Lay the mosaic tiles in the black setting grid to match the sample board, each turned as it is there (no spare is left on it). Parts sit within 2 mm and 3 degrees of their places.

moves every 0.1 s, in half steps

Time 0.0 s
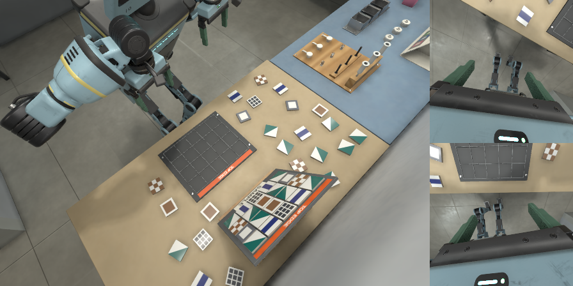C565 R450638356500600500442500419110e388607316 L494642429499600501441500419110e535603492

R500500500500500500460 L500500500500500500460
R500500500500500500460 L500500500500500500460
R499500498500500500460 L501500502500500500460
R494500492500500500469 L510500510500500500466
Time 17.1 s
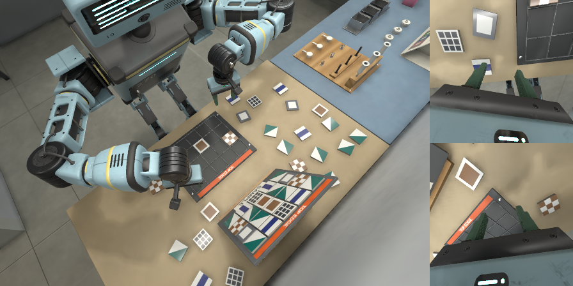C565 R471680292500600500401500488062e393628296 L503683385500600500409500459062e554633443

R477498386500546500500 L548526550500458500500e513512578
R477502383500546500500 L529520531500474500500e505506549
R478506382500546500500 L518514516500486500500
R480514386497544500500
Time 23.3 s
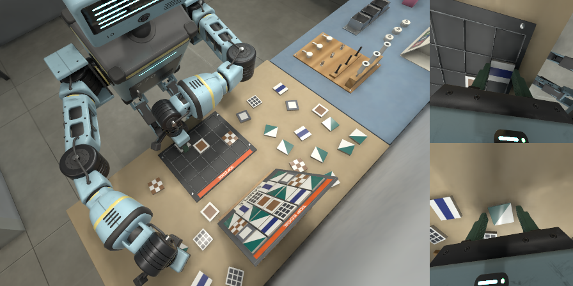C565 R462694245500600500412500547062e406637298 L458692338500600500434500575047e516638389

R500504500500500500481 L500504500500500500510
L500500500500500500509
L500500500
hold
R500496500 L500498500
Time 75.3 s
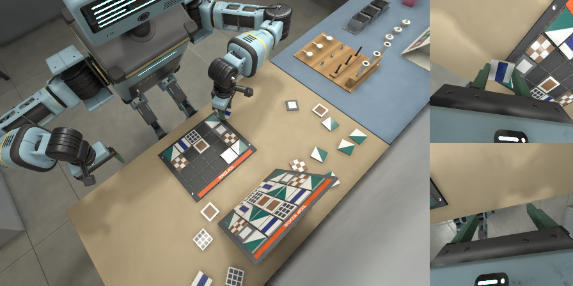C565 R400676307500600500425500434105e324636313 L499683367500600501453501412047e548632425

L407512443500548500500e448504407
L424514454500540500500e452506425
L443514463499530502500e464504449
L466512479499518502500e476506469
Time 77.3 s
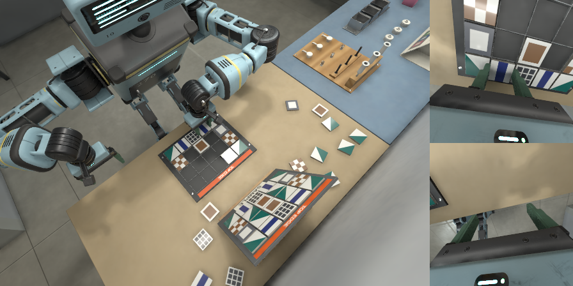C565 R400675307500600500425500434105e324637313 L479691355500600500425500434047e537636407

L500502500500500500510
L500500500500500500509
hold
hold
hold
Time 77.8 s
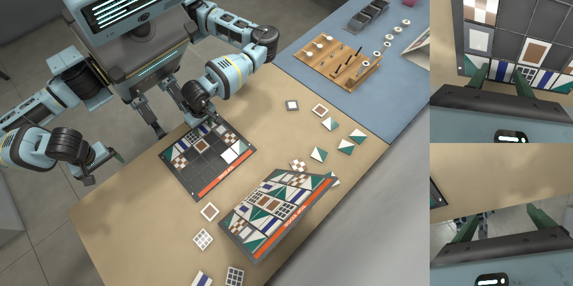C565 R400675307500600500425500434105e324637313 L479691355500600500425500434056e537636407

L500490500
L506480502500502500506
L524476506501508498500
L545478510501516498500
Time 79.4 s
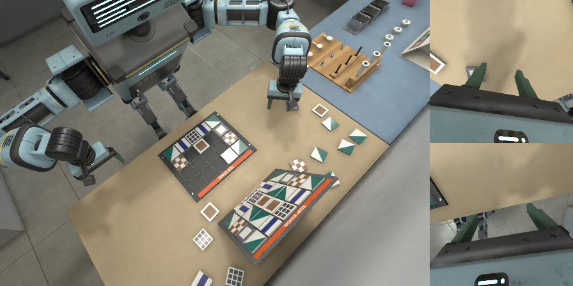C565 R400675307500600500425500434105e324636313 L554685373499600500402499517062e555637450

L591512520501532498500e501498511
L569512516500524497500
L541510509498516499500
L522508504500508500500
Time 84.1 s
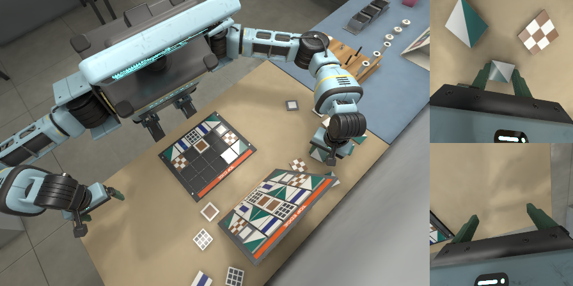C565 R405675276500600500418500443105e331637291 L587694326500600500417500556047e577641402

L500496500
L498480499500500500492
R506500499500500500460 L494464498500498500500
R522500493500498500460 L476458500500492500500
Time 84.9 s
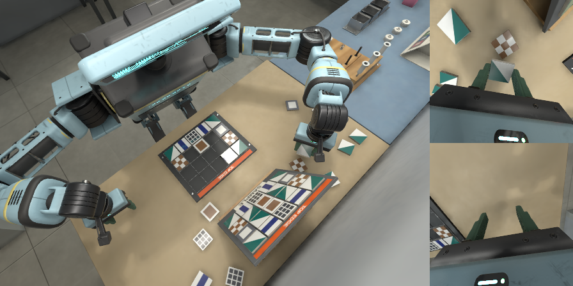C565 R424675271500600500421500439062e344633279 L567683326501600500407501536048e577636402

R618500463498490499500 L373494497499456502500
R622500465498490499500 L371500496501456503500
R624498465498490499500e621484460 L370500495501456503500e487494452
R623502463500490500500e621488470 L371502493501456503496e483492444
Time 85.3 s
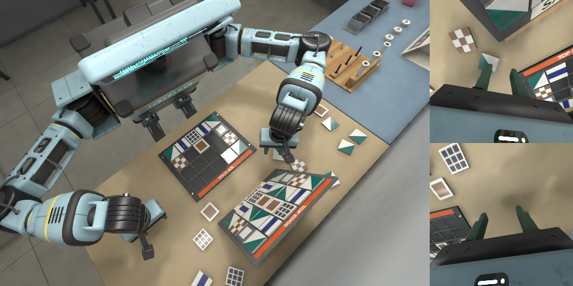C565 R451676263500600500426500433062e370630268 L539683325500600500400500503039e575635395

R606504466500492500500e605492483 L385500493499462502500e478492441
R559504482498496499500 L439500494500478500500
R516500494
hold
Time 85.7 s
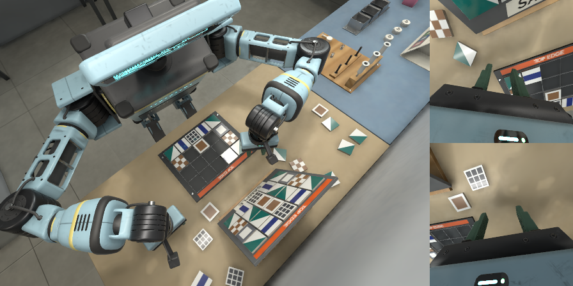C565 R462676260500600500428500431062e385629266 L528683324501600500401501489040e572634387

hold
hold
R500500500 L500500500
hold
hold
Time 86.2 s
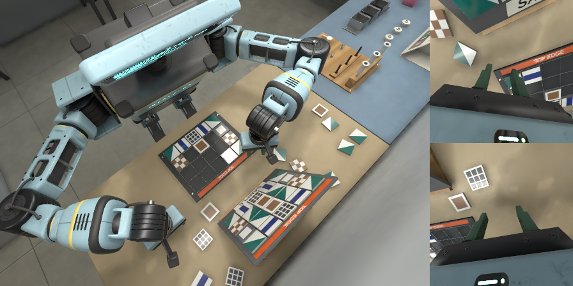C565 R461676260500600500427500431062e384629266 L528683324500600500401500489040e572634387

R501500498 L502496501
R506500499 L504494501500502500522
R518504495500498500500 L520496502500508500500
R537508489500496500500 L541500504500514500500
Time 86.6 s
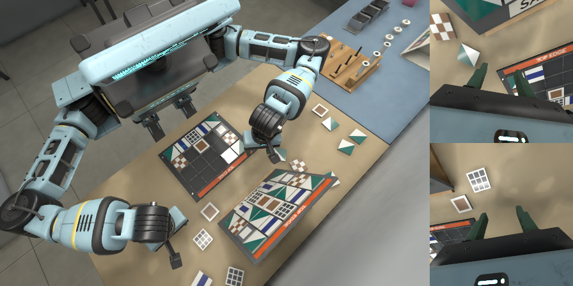C565 R464677259500600500428500431062e386629265 L531682325500600500400500494062e572634388

R563520483500494500500 L567508505500524500500
R579532477500494500500 L585518508500532500500
R573540480500494500500 L578524508500530500500
R557540484500494500500 L561526506500524500500
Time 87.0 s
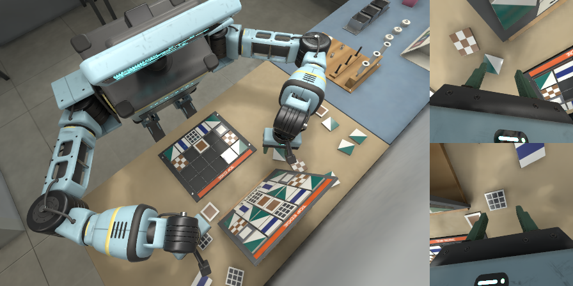C565 R480684255499600501431500427062e401632265 L547686326500600500401500515062e575637396

R534532490498496499500 L537520503500514500500
R516522494 L518514503500508500500
R507510497 L509506501
hold
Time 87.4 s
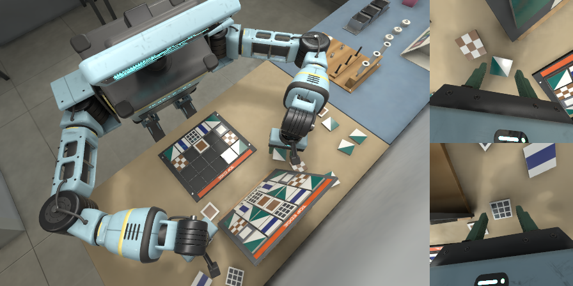C565 R483688254500600500432500426062e406634266 L551688327499600500402500520062e576639399

L500500500
hold
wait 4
L500508500
L500516500e500498500
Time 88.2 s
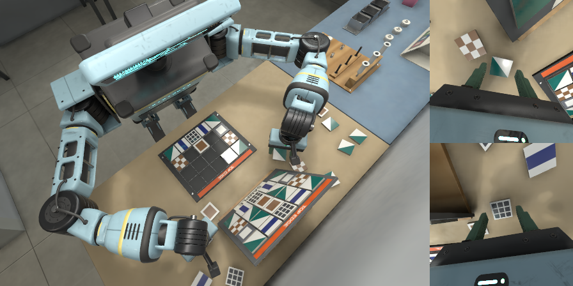C565 R483688254500600500432500427062e406634266 L551690327500600500402500520062e576639399

L500520500
L500520500498498499500
L500518500
L500514500
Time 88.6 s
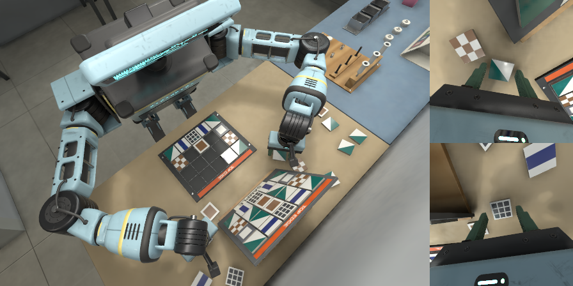C565 R483688254500600500432500427062e406634266 L551694327500600499402500519062e576640399

hold
L500502500500500500478
hold
hold
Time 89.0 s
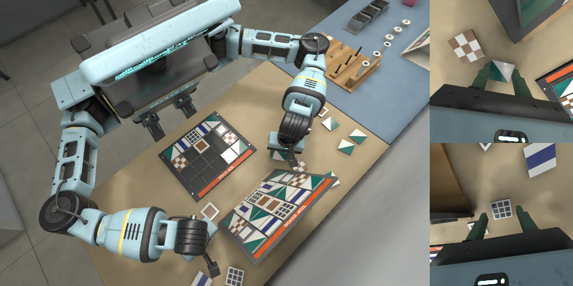C565 R483688254500600500432500427062e406634266 L551694327500600499402500519047e576640399

hold
L500498500
L498482499500500500492
L494464498500498500500
L478460497500492500500
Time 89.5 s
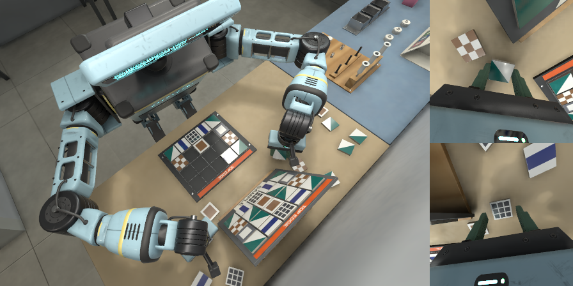C565 R483688254500600500432500427062e406634266 L551691326500600499402500519047e576639399

L459464496500486500500
L431470491500476500500
L406478488502468501500
L391486488500462500500e478482441
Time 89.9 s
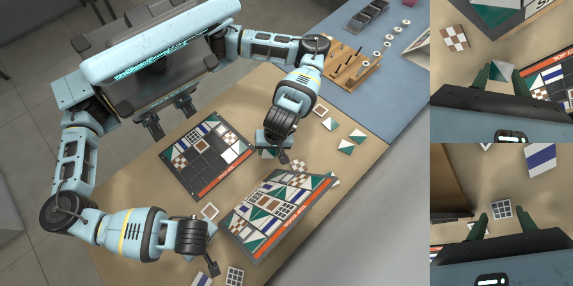C565 R483688254500600500432500427062e406634266 L536684325500600500400500501047e574636391

L387494487500460500500e471480433
L385498486499458502500
L384500485499458502500
L381502486499458502500
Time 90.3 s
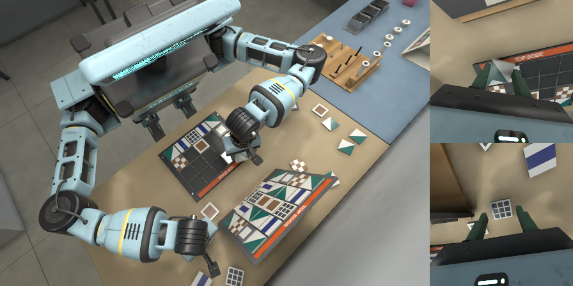C565 R483688254500600500432500427062e406634266 L511683322501600500404501470047e566633375

L385504486499460502500
L390506487499460502500e440488429
L397510487499462502500
L416514491500470500500
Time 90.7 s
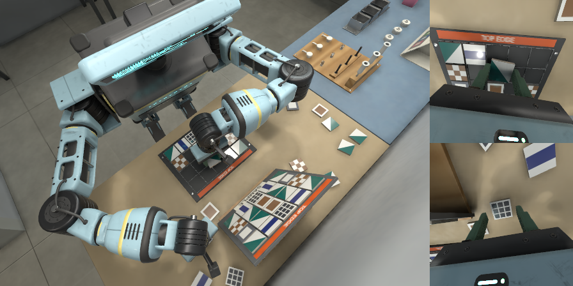C565 R483688254500600500432500427062e406634266 L487684319501600500417500444047e552631359

L437516493499478502500
L462512495499486502500
L480508498500492500500
hold
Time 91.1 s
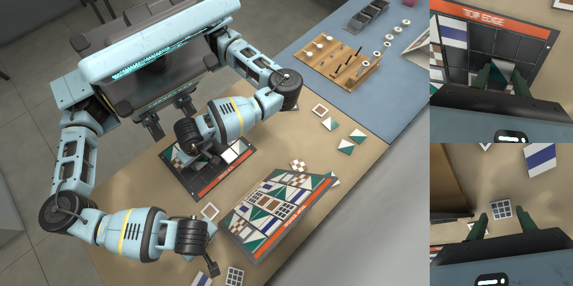C565 R483688254500600500432500427062e406634266 L477687318501600500425500434047e545632353

hold
hold
hold
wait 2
R501508498 L500506500
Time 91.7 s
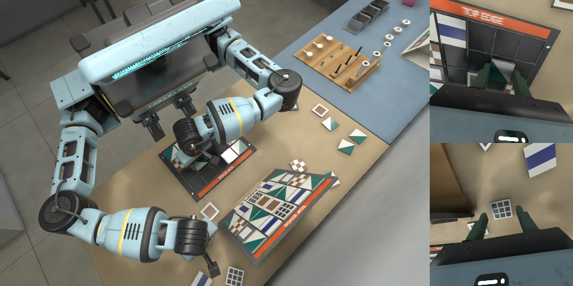C565 R483688254500600500432500427062e406634266 L477687318501600500425500434047e545632353

R501516498500502500500 L502512501
R501522498 L502514501501500503500
R500522500500502500500 L502516501
R500518500 L500514500
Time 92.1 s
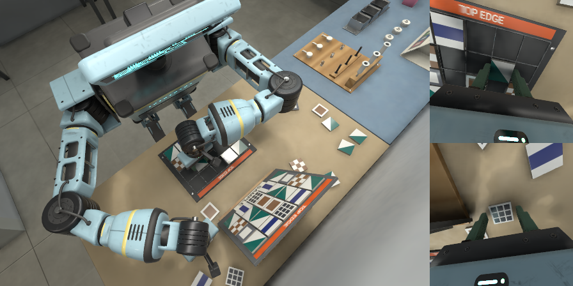C565 R483692253500600500431500428062e407636266 L477691318499600500425500434047e546635353

R500512500 L500508500
R500508500 L500504500
R500504500500500500479 L500502500500500500510
L500502500500500500509
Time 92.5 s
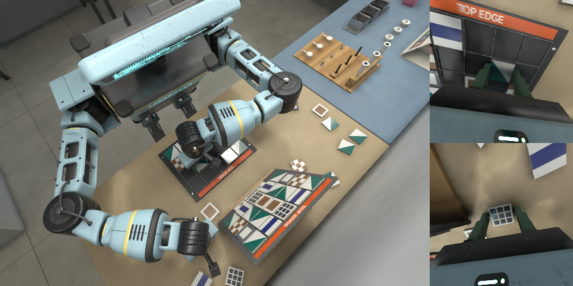C565 R483694253500600500431500428056e407637266 L477691318499600500425500434047e546635353

hold
L500500500
R500496500 L500498500
R499480502500500500492 L502488501
R497464505 L505478503500502500506
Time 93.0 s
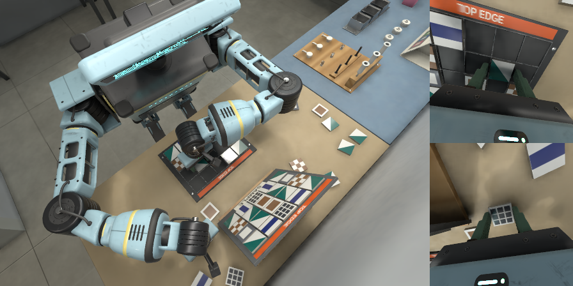C565 R483692253500600500431500428047e406636266 L477691318499600500425500434056e546635353

R489458516 L518474513500504500500
R482462533500502500500 L535476524500506500500e529478528
R476470559 L558482540500510500500e552486548
R477478582502502501500e472482498 L576486552500514500500e565494567
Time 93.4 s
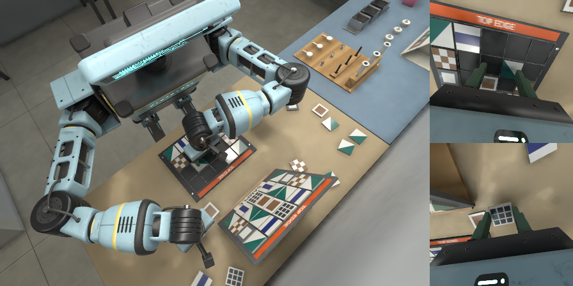C565 R480684261501600500430500428047e402633265 L485686324499600500422499438062e553631360

R489486597502504501500 L590490560501518498500
R505490605500504500500 L596494564501518498500
R518500607502504501500 L599502568500518500500
R530500604502504501500 L598500566500520500500
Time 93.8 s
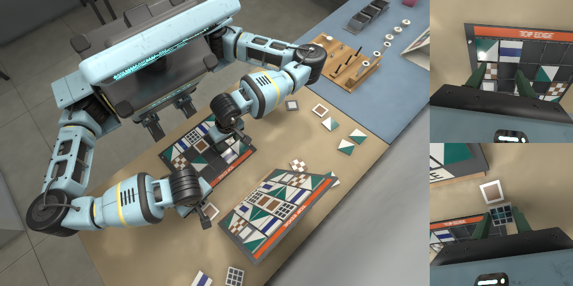C565 R480682283500600500428500430047e404630266 L505684337499600499414499449062e569633381

R539502602500504500500 L598500566501520498500
R544504598500504500500e571488520 L597500567503518499500e537504626
R547506591 L595500566503518499500
R547510584500504500500 L598500566501518498500
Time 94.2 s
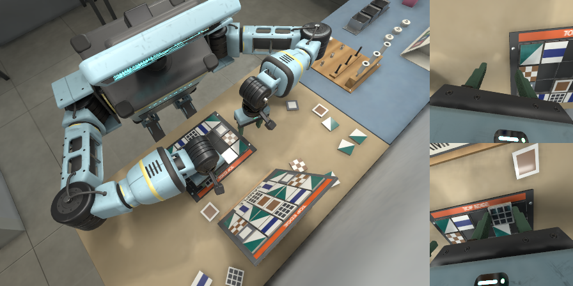C565 R487683302500600499427499432047e419628270 L524684350499600500408499460062e578635409

R541512567 L598500566501518498500
R532514549501502498500 L595500566501518498500
R518512530 L595502566500518500500
R510508514 L595504566500520500500
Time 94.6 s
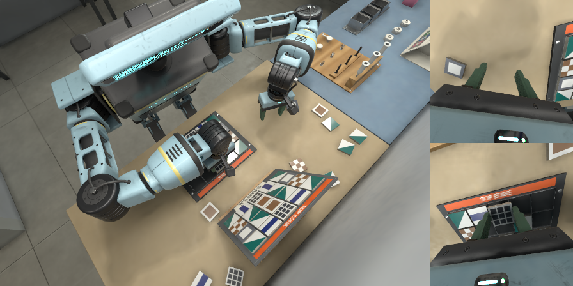C565 R496686316500600500425500434047e430630275 L548684366499600499403499475062e577638438

R505502506 L590508563501518498500
L587510558501516498500
R500500500 L572512547501514498500
L553514536501510498500
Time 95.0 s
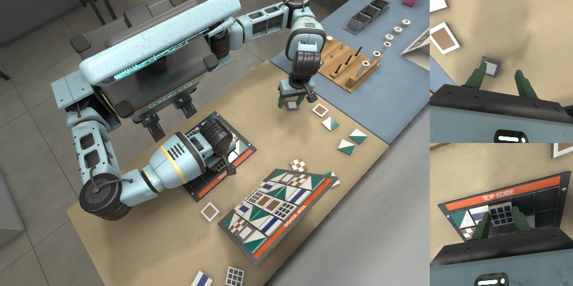C565 R496686317500600500425500434047e431630275 L565686378499600500401499486062e571640455

L531512522501506498500
L516508511500504500500
hold
L502500501
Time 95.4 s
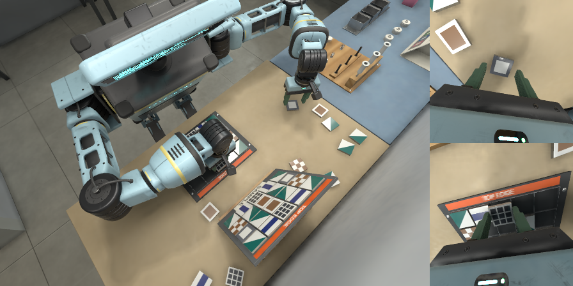C565 R496686317500600500425500434047e431630275 L571688382499600500400499491062e569640459

hold
hold
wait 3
R500506500 L499508497501504498500
R499510502500498500500 L499516497501508498500
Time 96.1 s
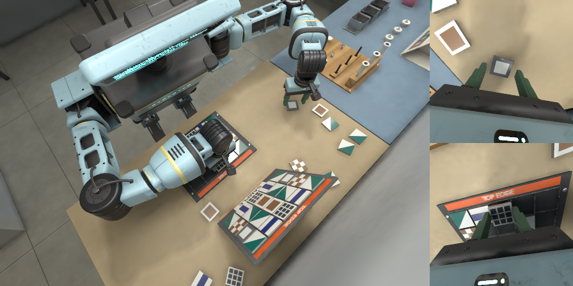C565 R496687317500600500425500434047e431630275 L571689382500600500400500493062e569640458

R497514501 L498520499500508500500
R497516501 L498520499
R500514500 L498518499500502500500
R500510500 L500512500
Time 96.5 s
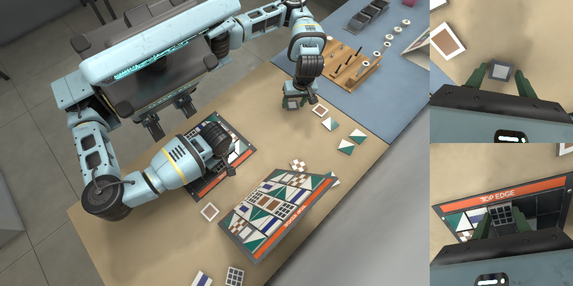C565 R496690317500600500426500433047e431632275 L570693382500600500400500496062e569640458

L500506500
R500502500500500500510 L500504500500500500479
R500500500500500500509
hold
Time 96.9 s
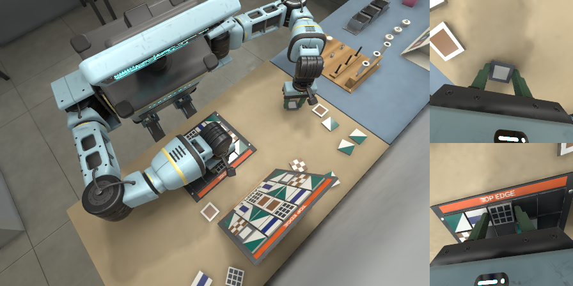C565 R496690317500600500426500433056e431632275 L570694382500600500400500496047e569641458

R500500500
L501496498
R498490499 L500480500500500500492
R496480495500502500506 L495464497
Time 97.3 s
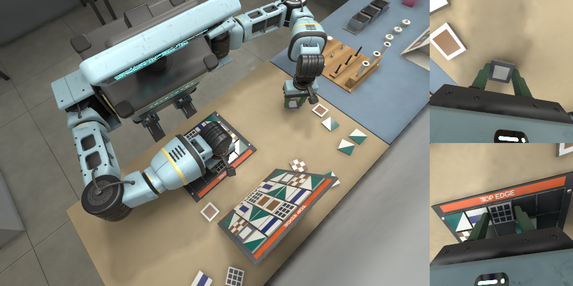C565 R496689317500600500426500433056e431632275 L570691381500600500400500496047e569640458

R484476484500508500500 L480460486500496500500
R471478468500516500500 L461464473500492500500
R454482446500524500500e438484474 L437470454500488500500e525490447
R439486426500532500500e418486470 L416478439500484500500e532486422
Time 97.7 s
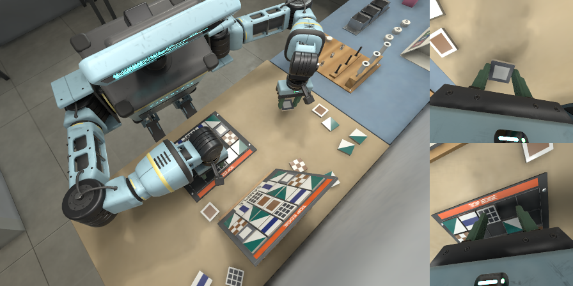C565 R488684308500600500417500445062e422629271 L560684374500600500401500489047e572639451

R433492410502540501500e406496471 L401486429500482500500e534486399
R438498401502542501500e407504477 L395494427499480502500e529488388
R448498393500542500500e415504482 L393496426499480502500e518484372
R455500389500542500500e425504489 L392498425499480502500
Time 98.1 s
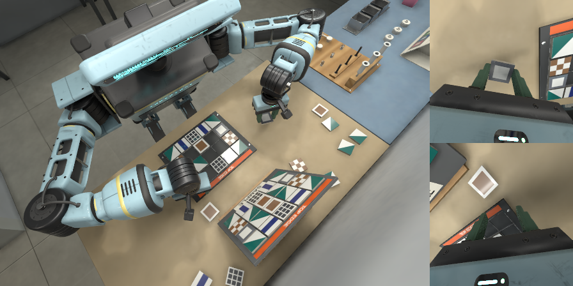C565 R475684286500600501404500473062e402629266 L537682358501600500403501475047e578636426

R465500386499542502500 L393500423499478502500
R476500384499542502500 L393502423499478502500
R490500381500542500500 L392500425499480502500
R500500378498544499500 L392500425499480502500e454486363
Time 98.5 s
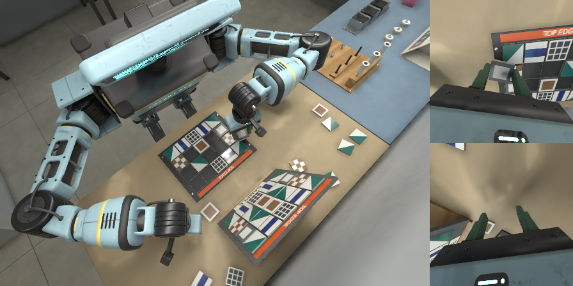C565 R471684259500600501400500506062e394631265 L513683342500600501408500460047e574633393

R512500381498542499500 L393500426499480502500e439484370
R523502387497540501500 L396500425497480501500e430486381
R530506397499538502500 L401500429499480502500e423492393
R534508409498534499500 L406500432499482502500e422490409
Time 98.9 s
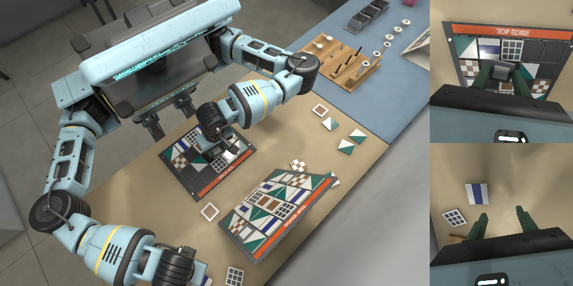C565 R476685235500600501407499536062e403631266 L491683326500600501416501446047e559630367

R532514422498528499500 L407506433499482502500
R530514436497524501500 L407510433497482501500
R524516458497516501500 L419514441497484501500
R518508478498508499500 L437512454499486502500
